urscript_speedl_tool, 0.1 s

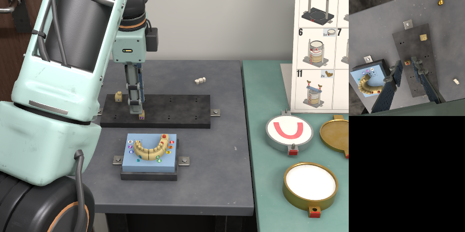R -96 638 809, 0 100 1, 5 -1 100, 28. Base. Camera 701, -2 65 76, 100 3 0

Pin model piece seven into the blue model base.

speedl(in_tool([-0.003, 0.000, 0.031, 0.00, 0.00, 0.00]), a=5)
rq_move(204)
set_base([0.000, 0.000, 0.00])
